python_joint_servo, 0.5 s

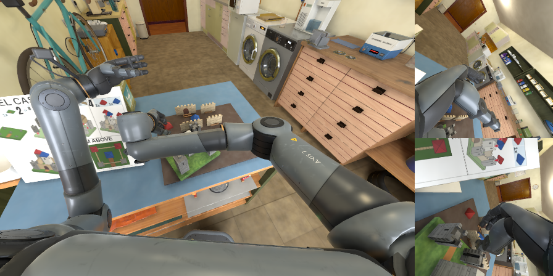R joints 76 3 -80 89 23 -93 51, 507 204 161, 37 -42 -83, 78 62 3, 33, tips 17 23 123, 26 72 125, 6 74 124, -13 40 67. L joints 12 22 24 132 70 -68 78, 547 241 395, 27 -96 3, -95 -26 15, 96, tips 17 13 122, 29 -106 123, 6 -107 125, -18 -107 121. Torso joints 774. Base. Head 3 52. Camera 124 6 590, 62 4 -78, 6 -100 0
right.servo_j([1.329, 0.050, -1.392, 1.551, 0.410, -1.623, 0.891])
right.gripper.move(0.033)
right.move_thumb(0.017, 0.023, 0.123)
right.move_index(0.026, 0.072, 0.125)
right.move_middle(0.006, 0.074, 0.124)
right.move_ring(-0.013, 0.040, 0.067)
left.servo_j([0.201, 0.383, 0.416, 2.307, 1.220, -1.195, 1.363])
left.gripper.move(0.096)
left.move_thumb(0.017, 0.013, 0.122)
left.move_index(0.029, -0.106, 0.123)
left.move_middle(0.006, -0.107, 0.125)
left.move_ring(-0.018, -0.107, 0.121)
torso.move(0.774)
base.move(0.000, 0.000, 0.000)
head.move(0.058, 0.900)

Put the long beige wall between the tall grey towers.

right.servo_j([1.270, 0.198, -1.255, 1.428, 0.498, -1.423, 0.869])
right.gripper.move(0.012)
right.move_thumb(0.018, 0.040, 0.120)
right.move_index(0.024, 0.061, 0.123)
right.move_middle(0.006, 0.064, 0.122)
right.move_ring(-0.013, 0.040, 0.064)
left.servo_j([0.202, 0.384, 0.415, 2.306, 1.219, -1.195, 1.363])
